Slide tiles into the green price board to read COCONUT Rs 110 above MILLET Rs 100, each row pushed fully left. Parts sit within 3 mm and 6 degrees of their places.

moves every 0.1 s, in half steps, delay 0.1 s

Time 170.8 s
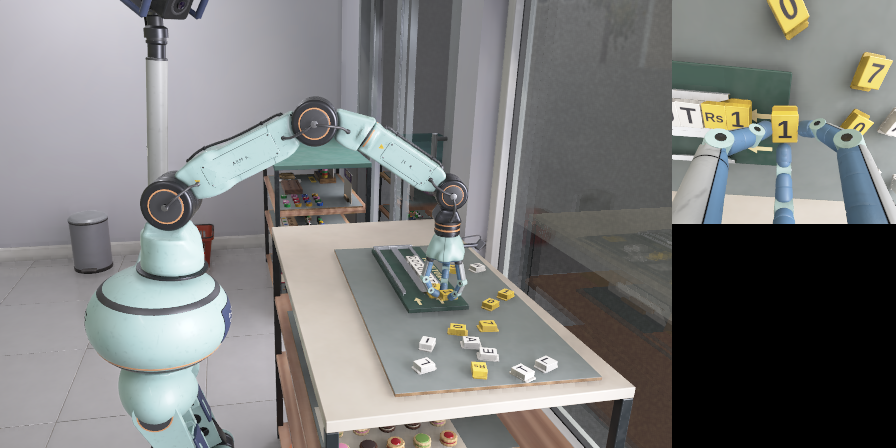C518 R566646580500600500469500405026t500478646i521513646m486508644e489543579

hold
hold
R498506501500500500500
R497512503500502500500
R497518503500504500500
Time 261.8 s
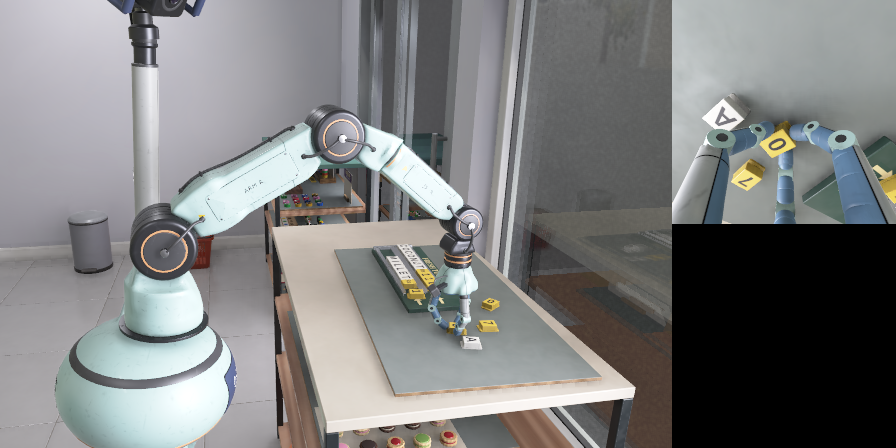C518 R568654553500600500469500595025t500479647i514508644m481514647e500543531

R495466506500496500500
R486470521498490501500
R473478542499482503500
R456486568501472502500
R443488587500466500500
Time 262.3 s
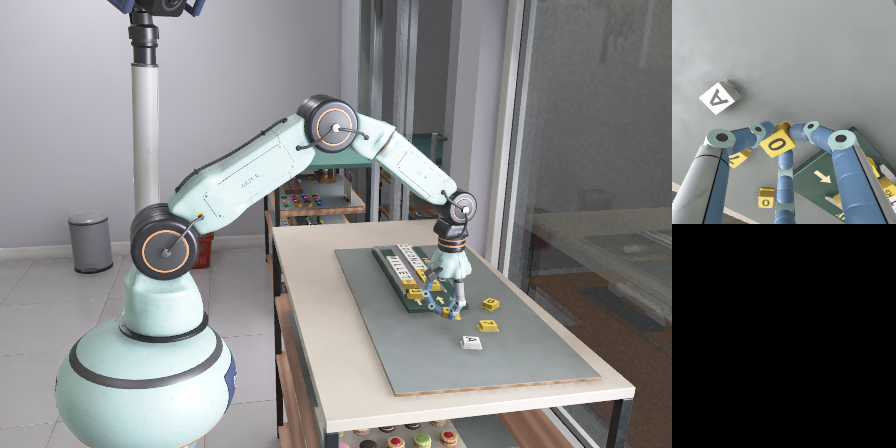C518 R562647562499600500456500590025t500478647i514508644m481514647e495537535

R445492584500466500500
R451498572500470500500m504492497
R469500548502480499500
R486500523502490499500
hold
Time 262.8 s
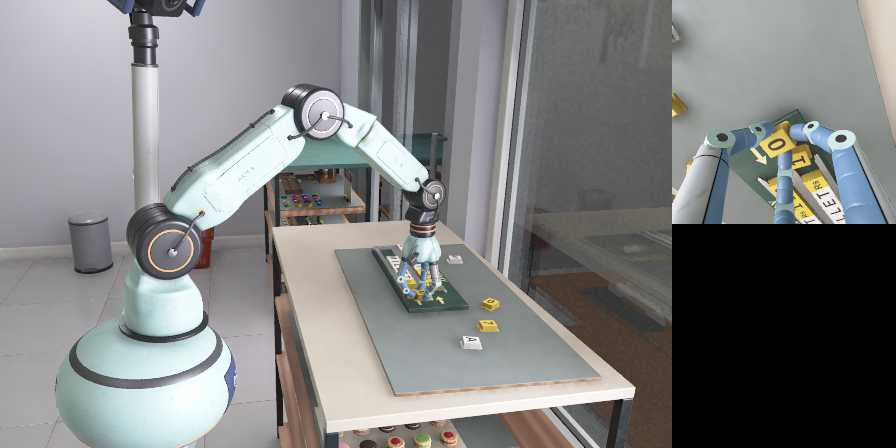C518 R551646578501600500437501577026t500478647i514508644m480513647e489534543

R498500501501498502500
R500500500
hold
R500502500
R499506498
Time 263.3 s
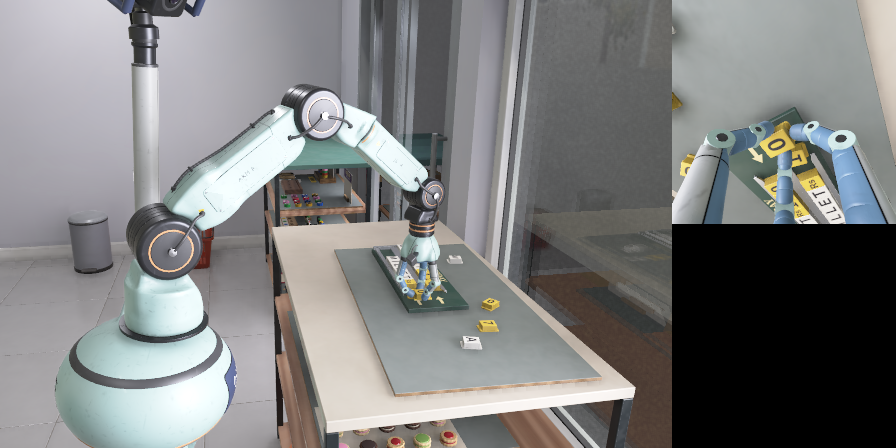C518 R551647579500600500436500577026t500478647i514508644m480513647e489534543

R499512498500502500500
R502520499
R500524500
R499518504
R498510513
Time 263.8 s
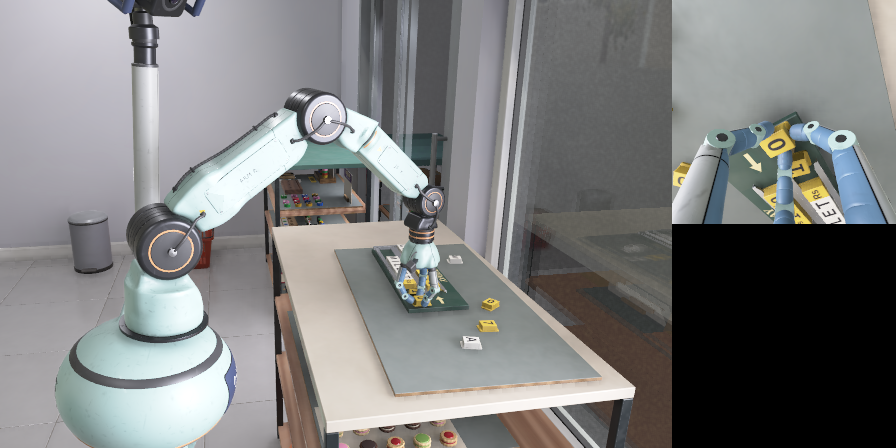C518 R551651579500600500437500577026t500478647i514508644m480513647e491537544

R495506525
R494502533
R495500537
R495502537
R495502537
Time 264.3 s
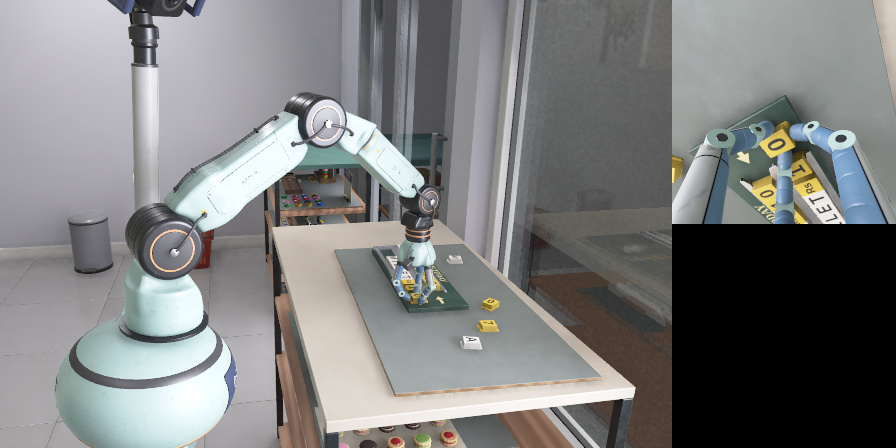C518 R550652587500600500437500577026t500478647i514508644m480513647e490540548

R495502531t500504498m503494498
R497502518t500502500m501498500
R499502509t500499500i501501500m499501500
Rt500497500i503502500m497502500
R500502500t500495500i505503501m496502500
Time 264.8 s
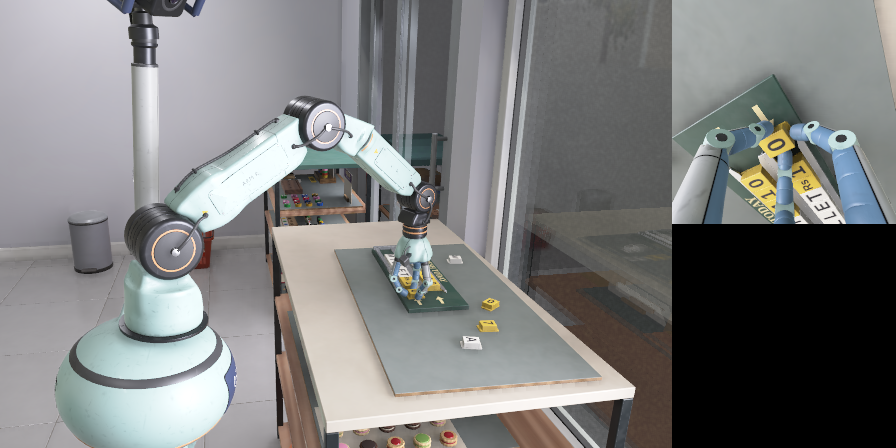C518 R549652592500600500437500577029t500477647i515509644m479514647e490541551

Rt500491500i509505502m492504500
Rt500494500i509505502m492503500
Rm492503500
R500498500i504502501
R500490500m497501500
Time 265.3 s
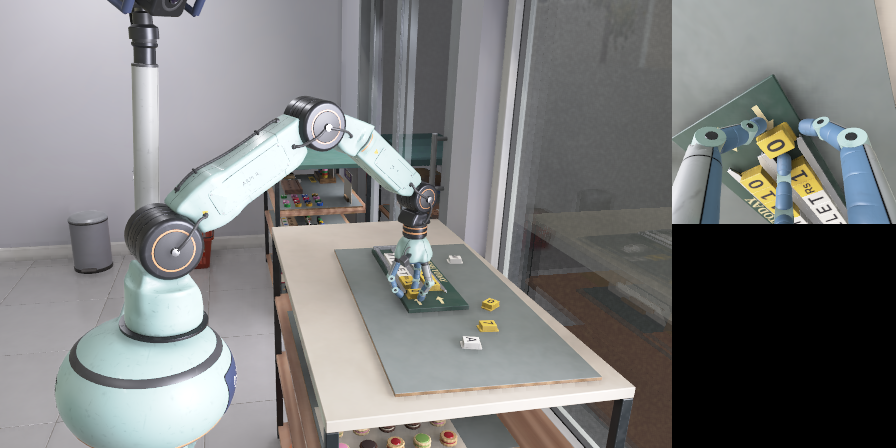C518 R549652592500600500437500577048t500469647i525514646m469517647e490541551

R500480500i502501500m501499500
R504468499499502498500m504498500
R515460500501504497500
R541466496506512498500
R570476490508518498500m502499500
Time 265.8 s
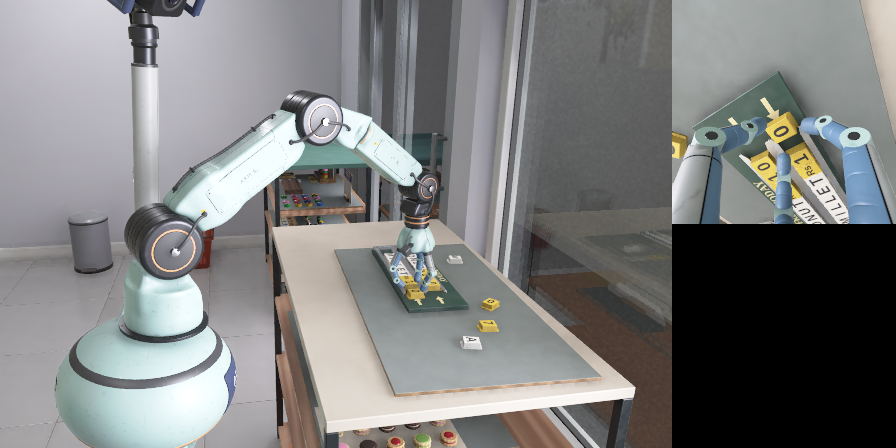C518 R553644592501600502440499580047t500469647i527515646m472516647e489539549

R598486486511524496500
R617492484515530493500
R626504481517530488500
R622514482520528485500
R610522484520526483500
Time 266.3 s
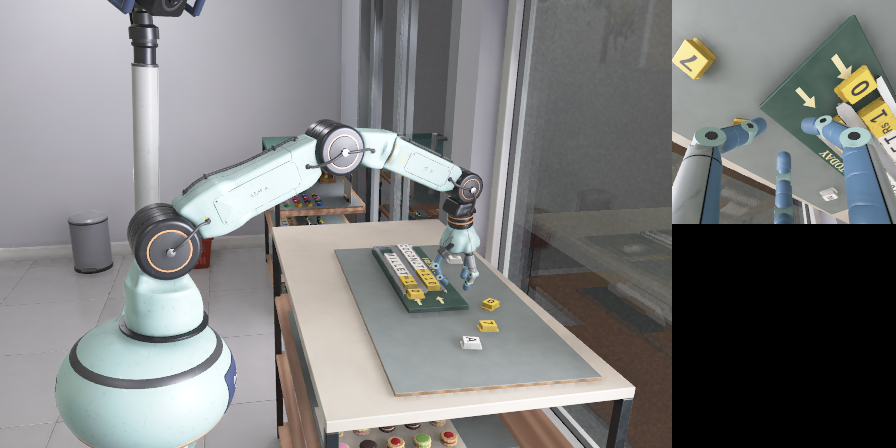C518 R587643587512598516464489593046t500469647i527515646m473515646e502557543

R592526486517520482500
R560520492512514486500
R530510497506508492500
R510504499503502495500
hold
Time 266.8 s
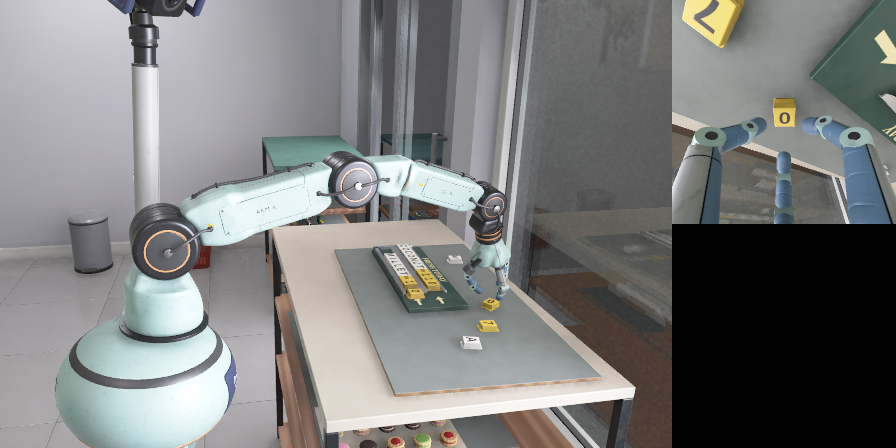C518 R599647586521595522471484595046t500469647i527515646m473515646e507567541

hold
hold
R504514507
R508528512500498500500
R510534512
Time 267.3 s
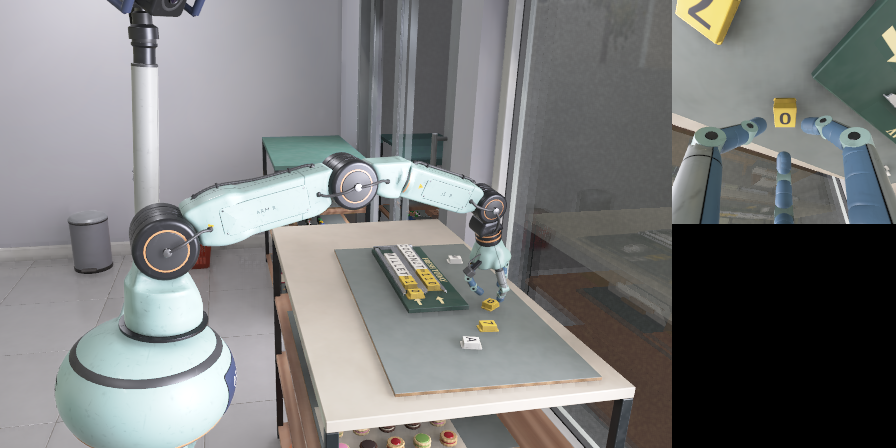C518 R599650587521595522471484594046t500469647i527515646m473515646e508571541

R506530506t500507500i495497500m505497500
R503520503t500513500i490494500m510494500
R501508502t500513500i490494500m510494500
Rt500513500i490494500m511494500
Rt500503498i498497498m501499499
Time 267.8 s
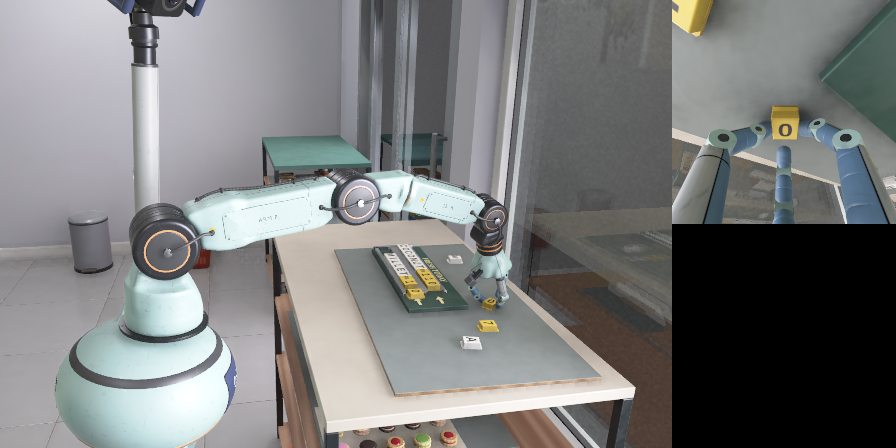C518 R600654588521595522470484594027t500479649i520514648m484509647e508577542

Rt500505496i494494496m502499497
Ri495493496
hold
R500494500t500505498
R500486500
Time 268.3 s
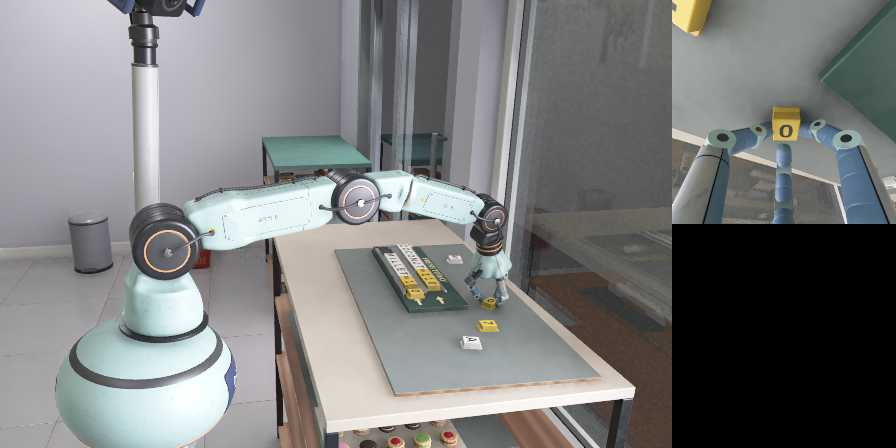C518 R600654588521595522470484594026t500479647i520514647m486508644e508577542

R497474499498500501500
R493466498497504503500
R472470496492516509500
R448480493490528514500
R426484490488538510500
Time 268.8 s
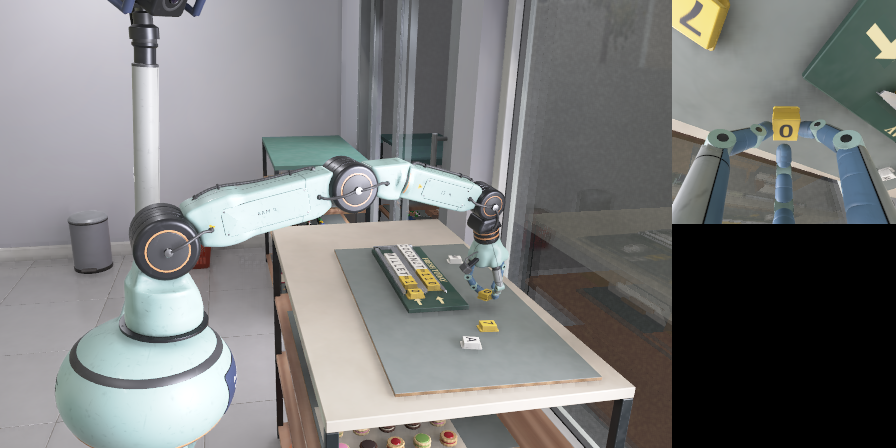C518 R594647587518597515482488598026t500479647i520514647m486508644e505566543

R412488486489542504500
R398490484493544498500
R386494479498546492500
R386498479503542489500
R400504481507532489500
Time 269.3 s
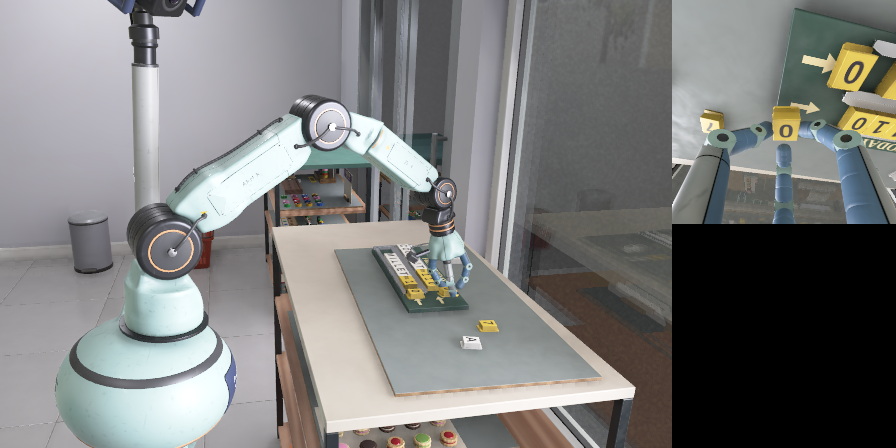C518 R567645582527596504522490597026t500479647i520514647m486508644e489535544

R426506485508522493500i496492497
R458504492506512498500
R484504497502506499500
hold
R500502500501500502500
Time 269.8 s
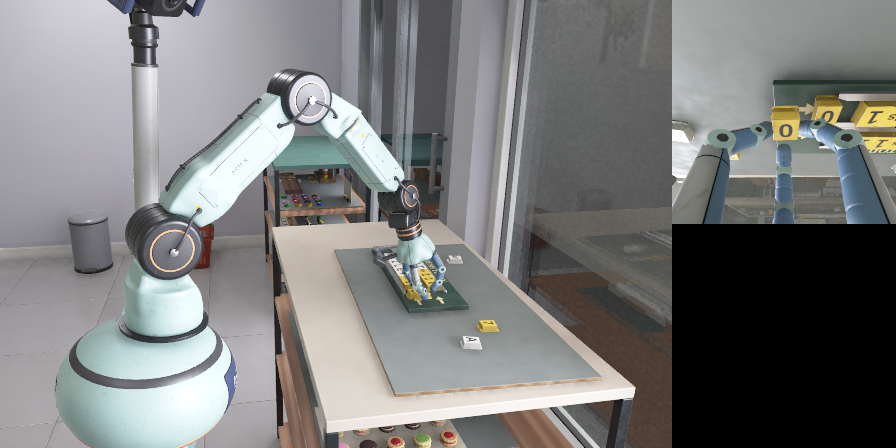C518 R557645580531595505533485593026t500479647i521513647m486508644e483527542

hold
hold
hold
R501506497
R503512495
R503518495500502500500
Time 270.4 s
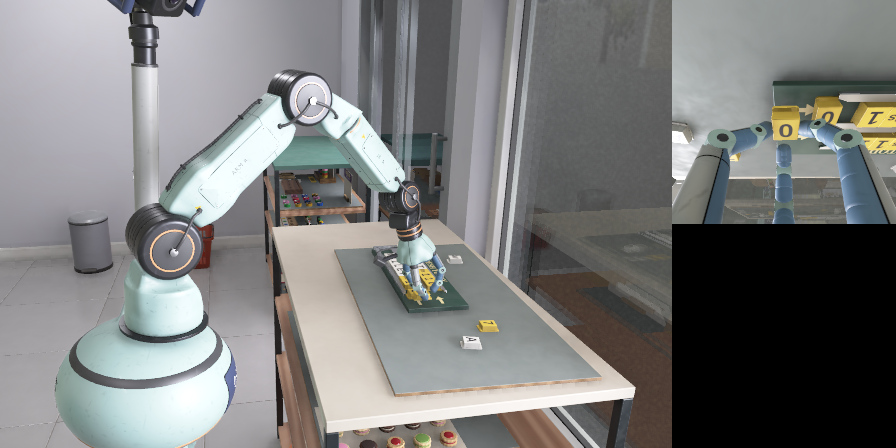C518 R557647579530595505533485593026t500479647i521513647m486508644e484528542

R503522497
R501518504
R498512513
R495504525
R496502533
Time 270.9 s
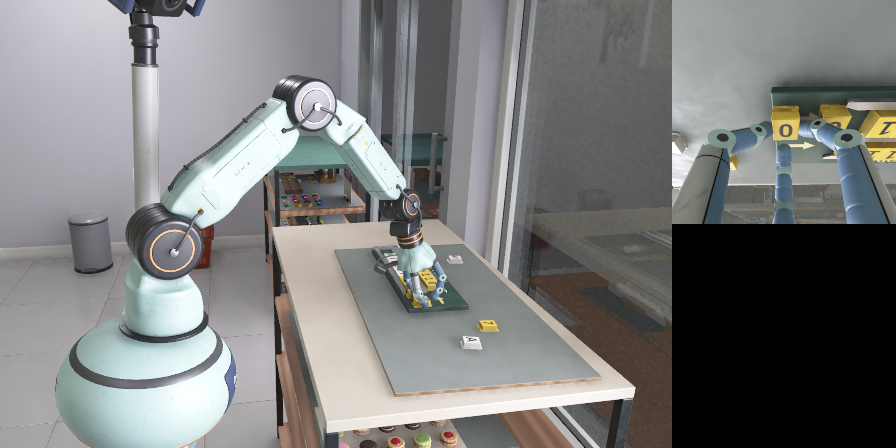C518 R557651581530595505534485593026t500479647i521513647m486508644e485531545

R495502537
R493502538
R494502535
R497504530t500504499i496495498
R497504518t500501499i499498499
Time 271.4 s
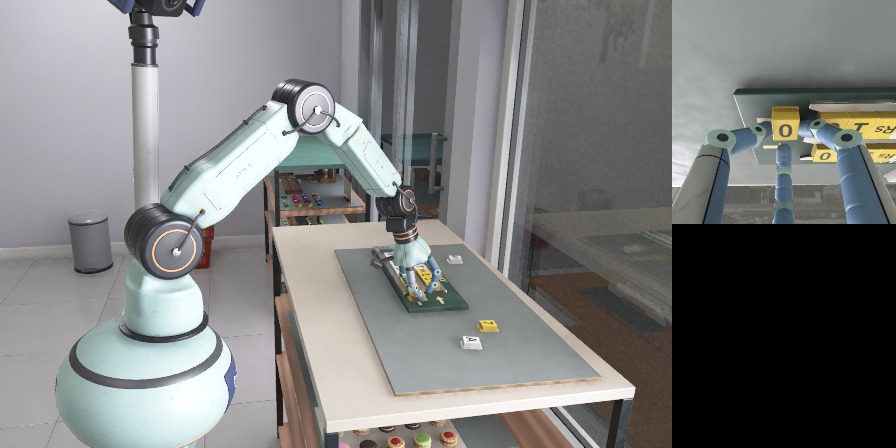C518 R555651591530595505534484593026t500479647i520513646m486508644e484533549

R498502507t500499500i501501500m499501500
R501502502t500497499i504502500m497502500
Rt500496499i506502500m495503500
Rt500491500i509503501m491505502
Rt500493500i510503501m491505502
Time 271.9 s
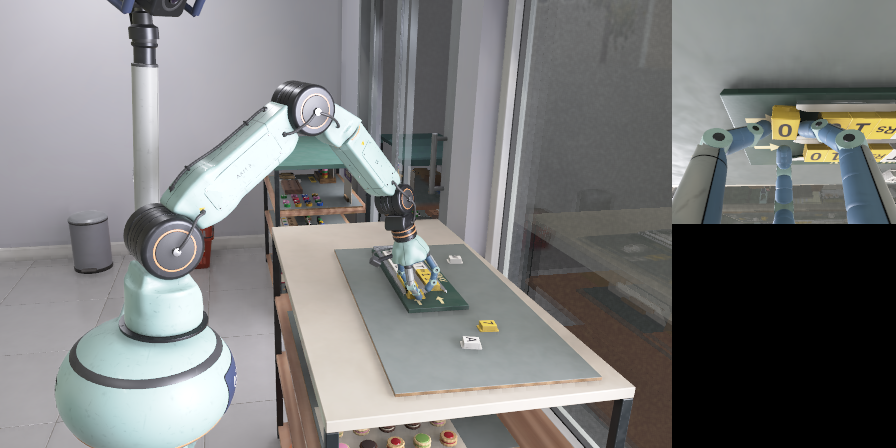C518 R555651592530595505533484593036t500472646i523515646m481511644e484533550

Rt500496500i510503501m493504502
hold
Rt500501500i507501500m498501501
hold
hold
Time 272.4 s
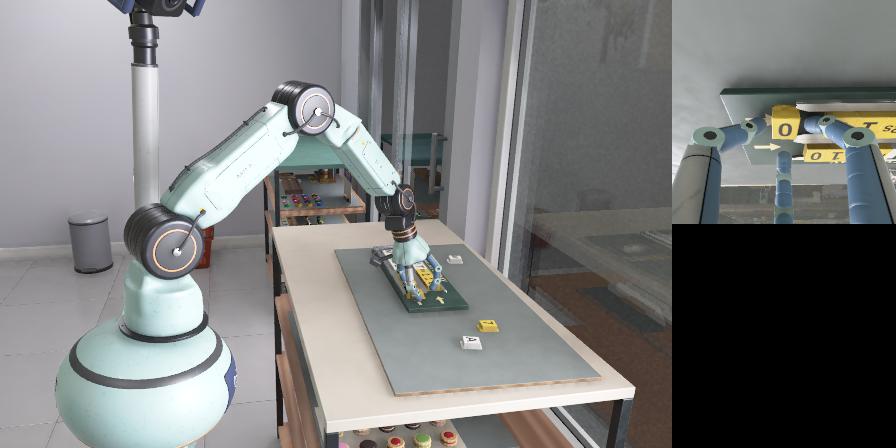C518 R555651592530595505534484593049t500469646i531518646m474515647e484533550

R500494500t500488500i515506500m489506500
R500484500t500485500i519509499m486508500
R500468500498498501500i518509499
R501460502499496504500i511507499
R501472504500490515500t500498500i498500500m498501500
